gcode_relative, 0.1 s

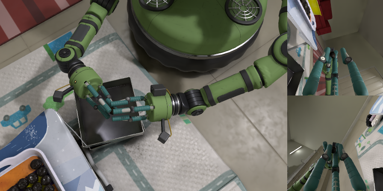R 579 -221 351, 63 75 21, 71 -45 -55, 19. L 581 -199 364, 34 -92 22, 19 29 94, 33. Camera 720 -103 1009, -29 -5 -96, -18 98 1

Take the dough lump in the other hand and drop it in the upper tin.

T1 G91 G1 X0.0 Y0.0 Z0.0 A0.0 B0.0 C0.0 S19.2
T2 G91 G1 X0.0 Y0.0 Z0.0 A0.0 B0.0 C0.0 S19.9
